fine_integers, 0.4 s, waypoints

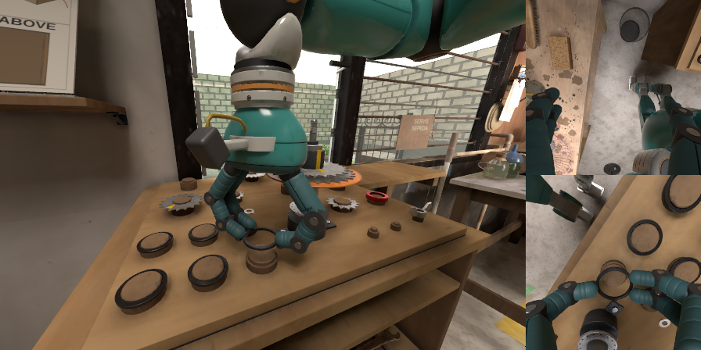R 340 -138 46, -1 1 -100, 86 52 0, 34, tips 0 -26 129, 12 25 130, -12 25 130. L 301 367 361, 0 0 -100, 0 -100 0, 126, tips 0 75 145, 12 -74 147, -12 -74 147. Base. Head -30 16. Camera 179 -47 179, 83 -48 -27, -50 -87 0
34035,-13826,4574,-15376,-27300,-63,3406,0,-2584,12896,1152,2532,13014,-1151,2532,13010,30100,36697,36096,-31414,6,-5,12610,0,7514,14545,1151,-7404,14655,-1152,-7404,14655,0,0,0,-5219,2768

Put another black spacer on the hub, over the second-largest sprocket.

34138,-13813,16200,-15189,-26971,-424,3012,0,-2371,12831,1152,2314,12904,-1151,2351,12966,30106,36698,36095,-31410,11,-6,12610,0,7514,14545,1152,-7404,14655,-1151,-7404,14655,-6,-3,0,-5212,2768
